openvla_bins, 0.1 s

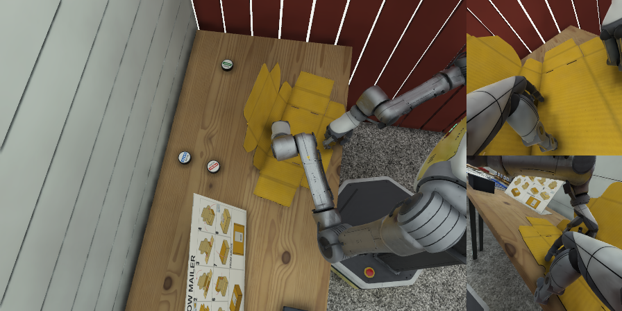R 389 -36 1449, -1 59 81, -94 26 -20, 24, tips 15 23 122, 17 79 124, 6 47 80, -11 44 72. L 191 -62 1463, 7 32 94, 4 95 -32, 55, tips 10 -1 134, 16 -98 136, 7 -47 80, -11 -43 72. Base. Camera 1388, -7 -33 -94

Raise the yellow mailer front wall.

128 128 128 128 128 128 59 128 128 128 128 128 128 128 128 128 128 128 128 128 128 128 128 128 128 128 128 124 128 128 134 129 128 128 126 128 128 127 128 128 128
